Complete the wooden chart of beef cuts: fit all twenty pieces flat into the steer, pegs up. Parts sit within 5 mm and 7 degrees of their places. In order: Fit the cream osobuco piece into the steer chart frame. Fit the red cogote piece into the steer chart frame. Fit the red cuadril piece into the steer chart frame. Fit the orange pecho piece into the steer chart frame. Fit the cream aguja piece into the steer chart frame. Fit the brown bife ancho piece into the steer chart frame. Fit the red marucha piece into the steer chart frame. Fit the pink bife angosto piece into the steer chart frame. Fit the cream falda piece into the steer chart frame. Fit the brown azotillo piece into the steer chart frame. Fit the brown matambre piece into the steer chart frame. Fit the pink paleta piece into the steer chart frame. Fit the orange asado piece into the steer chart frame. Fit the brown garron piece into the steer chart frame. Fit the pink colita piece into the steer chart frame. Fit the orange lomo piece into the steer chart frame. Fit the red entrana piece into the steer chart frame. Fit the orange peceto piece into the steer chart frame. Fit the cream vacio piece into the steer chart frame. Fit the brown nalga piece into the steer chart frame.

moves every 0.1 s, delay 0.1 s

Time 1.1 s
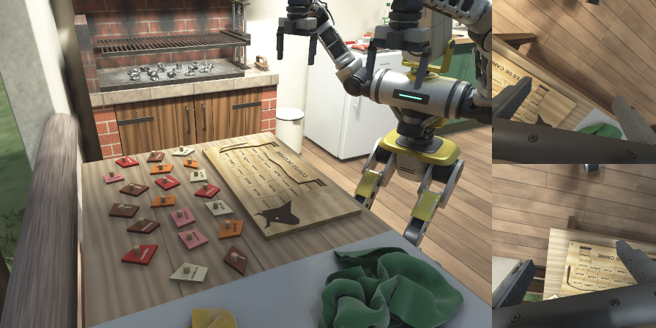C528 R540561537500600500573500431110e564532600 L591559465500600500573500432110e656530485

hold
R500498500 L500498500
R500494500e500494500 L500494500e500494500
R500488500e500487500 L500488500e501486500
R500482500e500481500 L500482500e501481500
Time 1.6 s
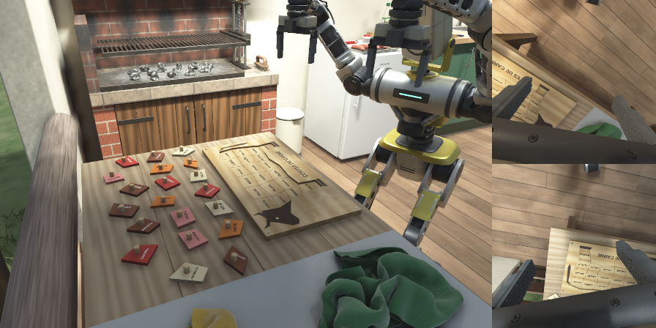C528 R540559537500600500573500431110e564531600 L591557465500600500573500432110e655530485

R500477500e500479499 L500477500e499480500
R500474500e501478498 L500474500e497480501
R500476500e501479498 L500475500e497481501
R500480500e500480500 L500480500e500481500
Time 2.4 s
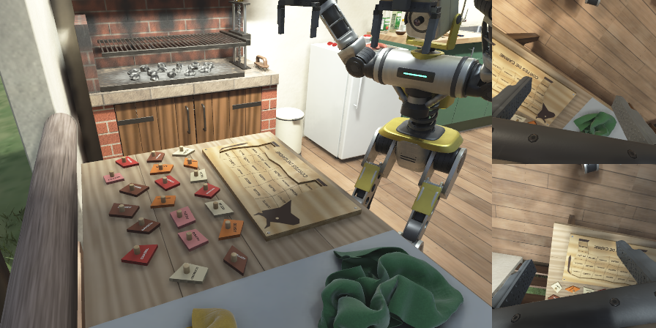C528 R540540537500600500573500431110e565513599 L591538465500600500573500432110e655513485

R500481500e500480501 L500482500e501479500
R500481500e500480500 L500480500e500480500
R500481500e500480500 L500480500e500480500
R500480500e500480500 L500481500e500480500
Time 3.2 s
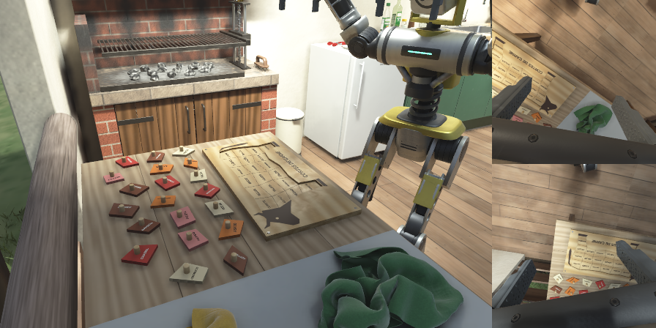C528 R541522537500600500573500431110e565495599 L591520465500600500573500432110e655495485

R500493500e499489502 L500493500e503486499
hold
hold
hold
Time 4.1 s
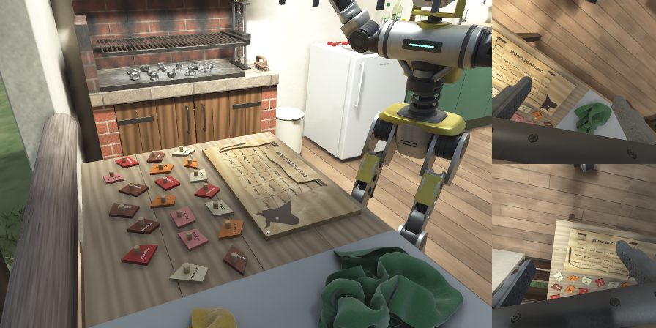C528 R540520537500600500573500431110e564491600 L591518465500600500573500432110e655489485

B533501518
B543501524
B551501529
B557501532
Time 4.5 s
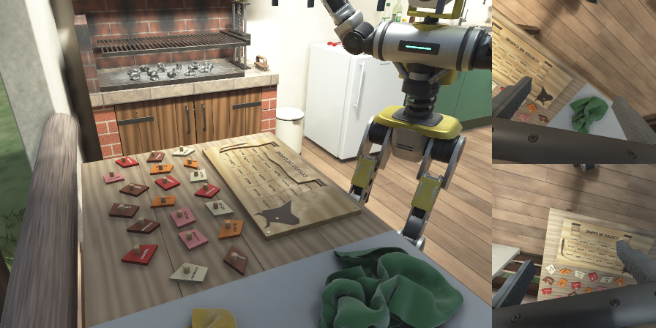C528 R533520521500600500576500435110e554491585 L588518452500600500577500436110e651489475

R500500499 L500500499 B562502535
B565503537
B566503537
B564502536
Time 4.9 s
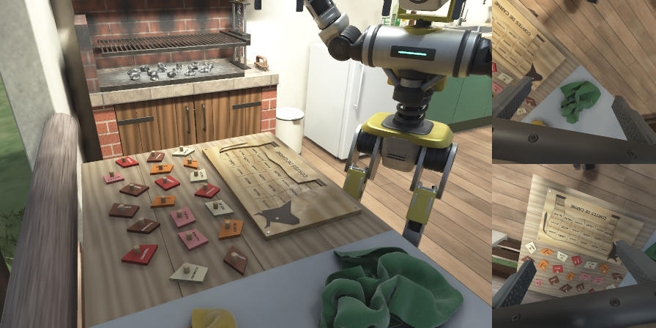C528 R521520488500600500583499444110e534490553 L582518424500600500583500444110e643489454

R500500500 B560502534
B555501531
B548501527
B540501523
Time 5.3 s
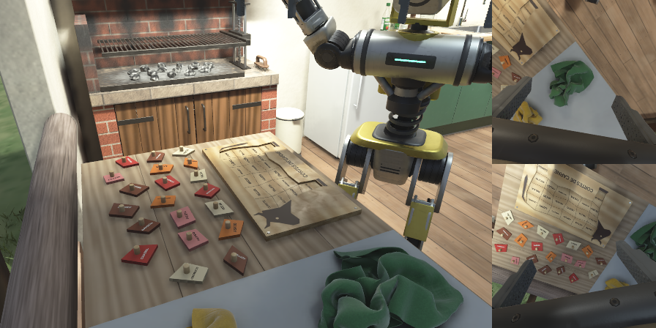C528 R512520453500600500588500453110e518490520 L579518396500600500588500453110e636489432

B530501517
R500499502 B519500511
R500499503 L500499502 B508500504
B502500496
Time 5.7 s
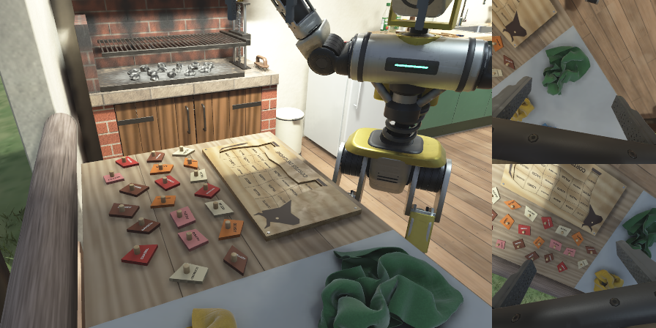C528 R508520434500600500591500458110e512490502 L579518381500600500591500458110e634489421

B502500486
B506500474
L498501499 B509500463
B512499454
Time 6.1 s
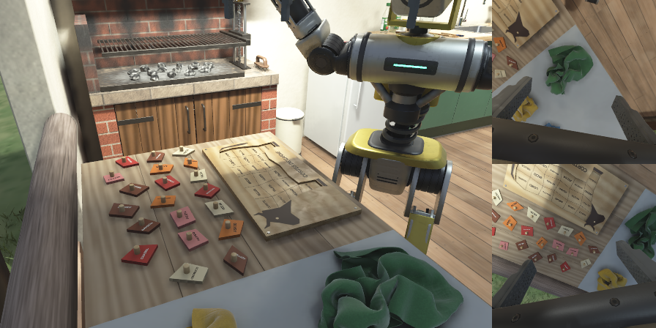C528 R506519438500600500589500454110e511491505 L575518382500600500589500454110e631489419

R499500501 B514499446
B515499438
B516499432
R500500501 B518499427
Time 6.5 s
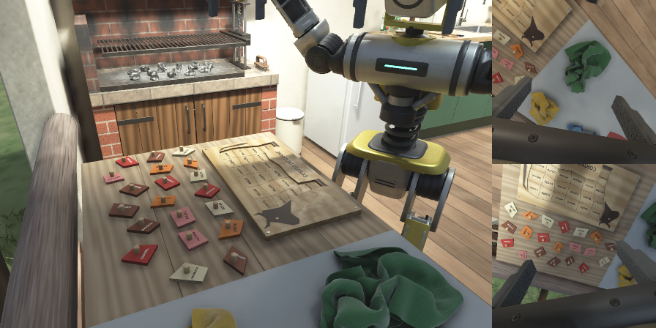C528 R495520451500600500580500440110e512491516 L554518385500600500581500441110e615489412

L499500501 B519499424
B519499422
B519499422
B518499423
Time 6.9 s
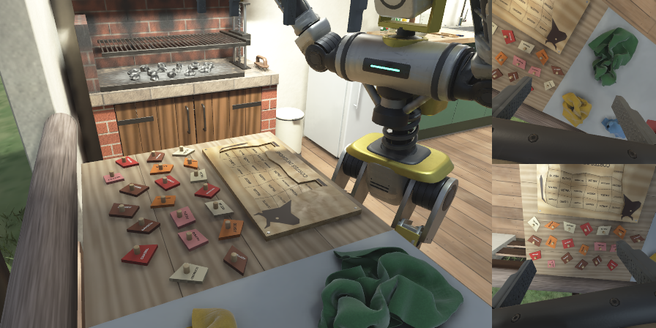C528 R484520472500600500564499424110e515491532 L526518395500600500565500424110e592490407

B517498426
B516498431
B515499438
B513500445
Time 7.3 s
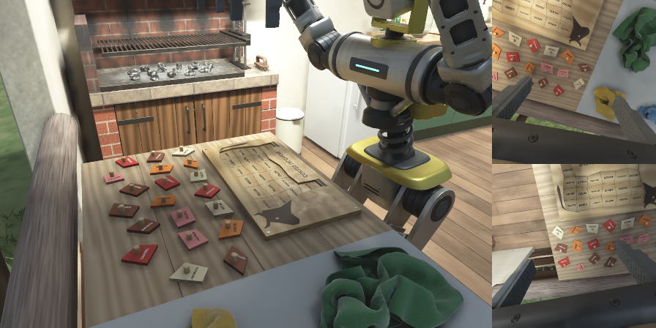C528 R479520495500600499546499411110e523491547 L502518410500600500546500411110e569490407

B511500454
L501499499 B509500463
R500500499 B507500474
L501500499 B504500485
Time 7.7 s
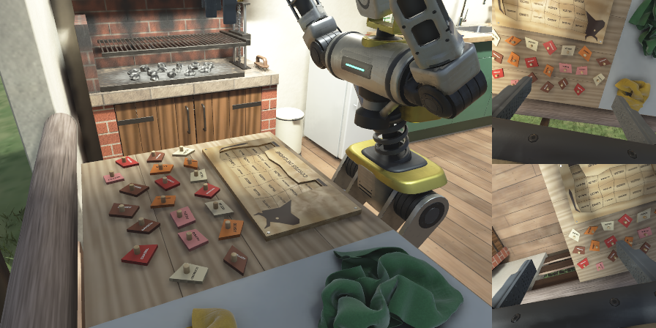C528 R478520510500600499532499405110e529491555 L489518423500600500533500405110e555490410

L501500498
hold
hold
hold
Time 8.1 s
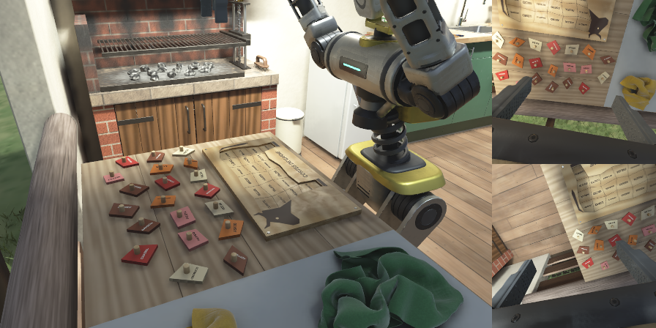C528 R478520513500600499530499404110e530491556 L487518425500600500530500405110e553489410

R500501504500509499460e497504504 L498502495500491500460e498502495
R501503508500519499460e494509510 L498505489500481499460e496505488
R502508512500530498460e491516516 L496513482501471499460e496507479
R503514516500539497460e490522521 L494523478501462499460e497508472
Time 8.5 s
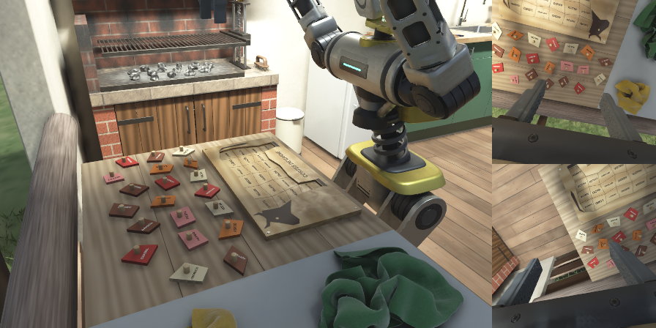C528 R479520514501600499516499401077e529493558 L487519422500600500543500410070e552490408

R503522518500544497460e489528526 L494534476501458499463e500508470
R503529519499546497487e494529528 L495542476501458499500e502510467
R503534519498546497500e499531529 L495546477502461499500e501514465
R503538518498546497500e500536530 L495548479502464499500e500517467
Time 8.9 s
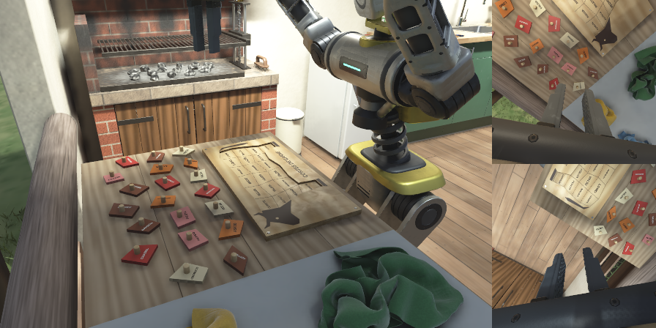C528 R480529522505600497455500411025e525504569 L484533412501600502586500450025e552494395

R503543518497546497500e502541531 L495549480501466500500e499520468
R503546519497546498500e507544530 L496549481501468500500e499522471
R503546519497546499500e510547528 L496549482501469500500e499523474
R503546518496546499500 L496549482501469500500e499522478
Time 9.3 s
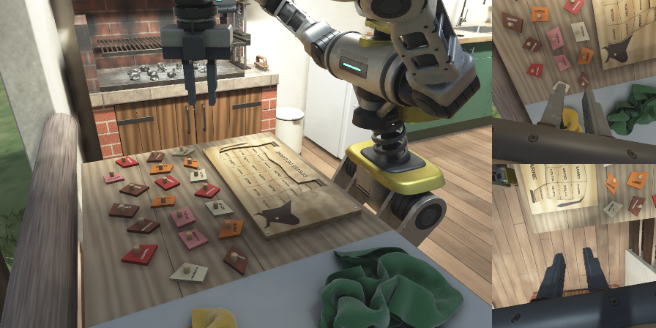C528 R481548530504599490408500460025e527521582 L482554403500600505600500499025e552503381

R503546519496546500500 L496549482501469501500e499523479
R503544519497546500500 L496549482501469501500e499526479
R503541518497546501500 L496549482501468501500e498526482
R503538518497546502500 L496550481501467501500e498526484
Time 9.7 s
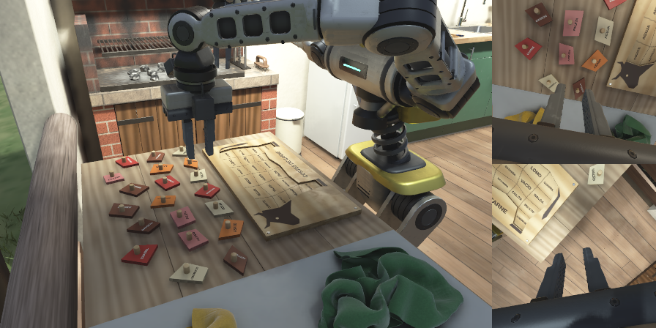C528 R483568538495599484404500528025e534541592 L480576396497600506590500544025e551513371

R504532519497546502500e524535508 L495549479501465501500e498526486
R504526518498545502500e523527505 L495547478501463501500e498526488
R503519516499541502500 L495545476501460502500e498525490
R502511514499535503500e514510502 L494540476500458502500e499526491
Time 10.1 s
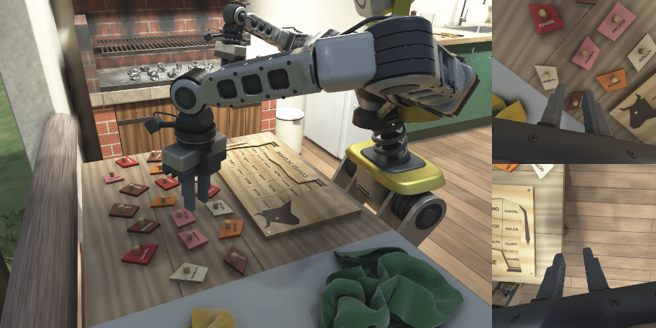C528 R484582546482598488444500583025e545557595 L478597387493600505555500584025e550525365

R502506511499526502500 L495529477500461502500
R501502507499517501500 L496518480500467502500
R500500504500509500500 L497509485500475501500
L497505490500483501500
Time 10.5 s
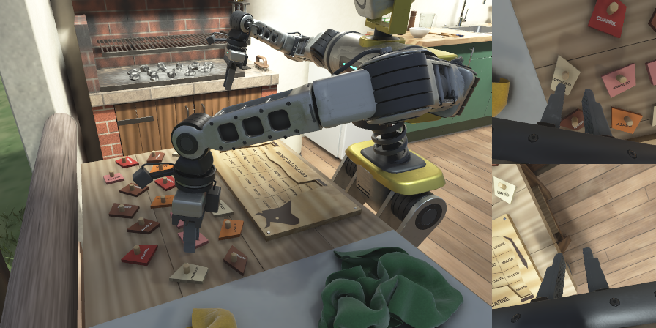C528 R485586551475597495482500598025e550560596 L476611377489599500501500600025e549533363

L498502495500491500500e500505499
hold
L500499500
hold
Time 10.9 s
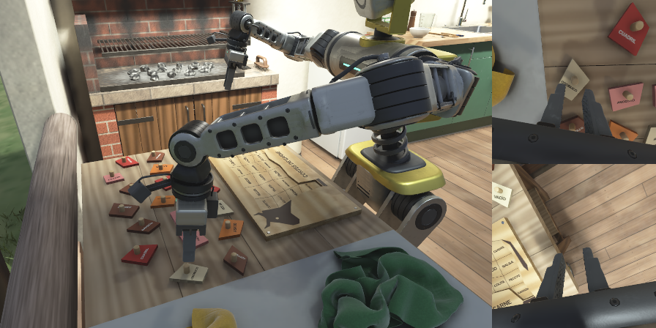C528 R485586551476597496485500599025e549560596 L476612374489599498484500599025e549535363

hold
hold
L499508500
L498515500499500501500
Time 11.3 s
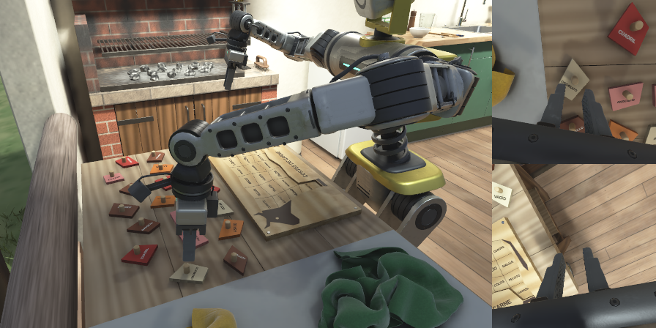C528 R485586551476597496485500599025e549560596 L475612374489599498485500599025e549535363

L497519500
L498519500
L498516500
L498511499
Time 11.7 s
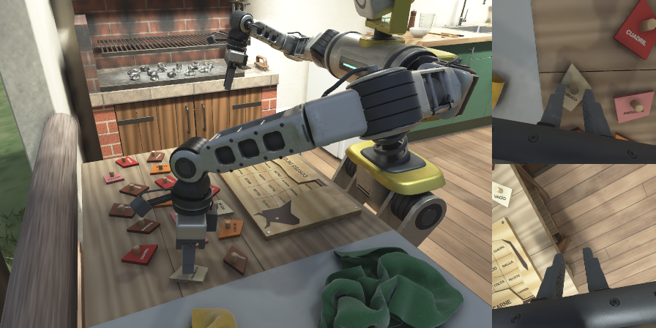C528 R485586551476597496484500599025e549560596 L475620374488599498485501599025e547538363

L499505500
hold
hold
L500500500500500500483
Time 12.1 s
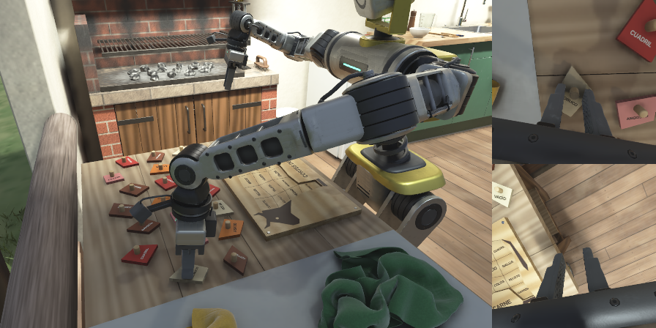C528 R485586551476597496484500599025e549560596 L474622374488599498485501599025e546540364

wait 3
L500500500500500500497
L500500500500500500497
L500500500500500500497
L500500500500500500497
L500500500500500500497
L500498500500500500497
L502489501500499500497
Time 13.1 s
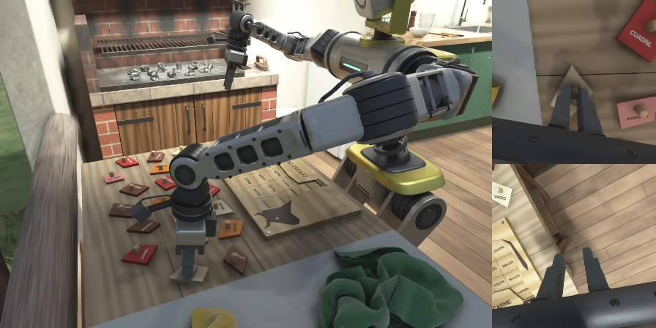C528 R485586551476597496484500599025e549560596 L474622374488599498485501599011e547540364

L504479504500499500497
L511471513500497500497
L520469523500495500497
L528478531500492500497e515484492
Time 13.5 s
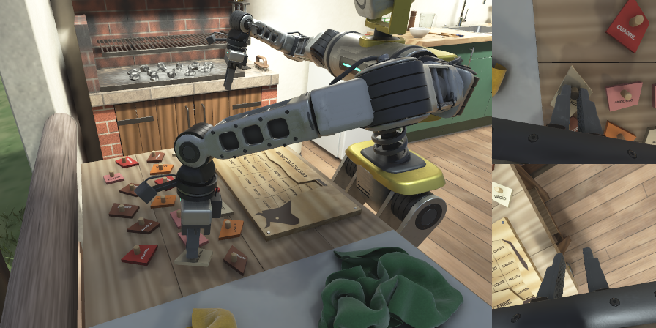C528 R485586551476597496484500599025e549560596 L478612378488599497481501598011e549535362

L533491537500491499497
L535498540500490500497
R500500500 L536500541500490500497
L536501541501490499497
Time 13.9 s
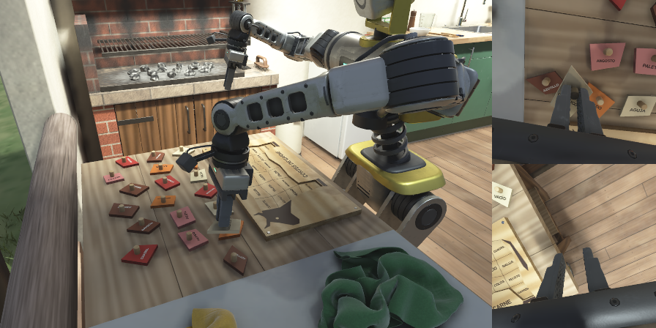C528 R485586551476597496484500599025e549560596 L492608394488599495468501595011e555528360

L535501541501490499497
L535500541500490500497
L536500541500490500497e489487515
L536500541500490499497
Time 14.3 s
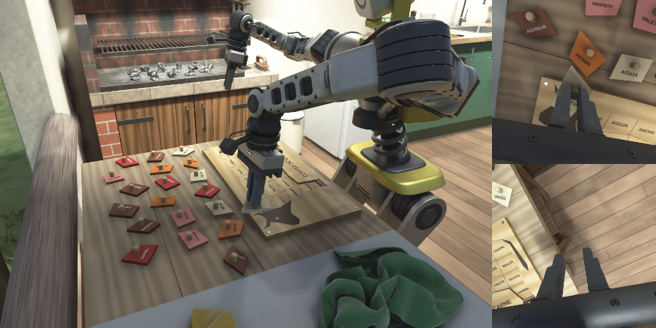C528 R485586551476597496484500599025e549560596 L508608412488599493455501589011e554524363

L535500541500490499497
L535501541501490500497
L536501541501490500497
L536501541500489499497e477492536
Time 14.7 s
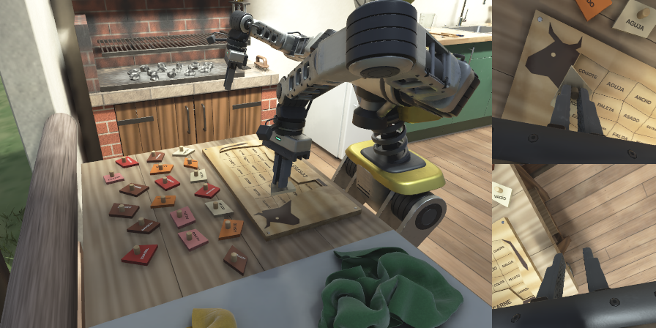C528 R485586551476597496484500599025e549560596 L523609430490599492442501581011e546519372

L534502539500490499497e477493541
L529509533500492500497
L523516525501493500497
L512519514501496500497
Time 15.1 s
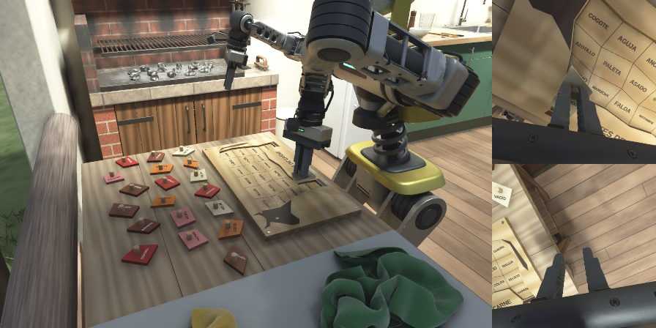C528 R485586551476597496485500599025e549560596 L537611446491599490432501573011e536517389

L504517505500499499497
L500510500500500500497
L499504499500500500497
L499500500501500500497
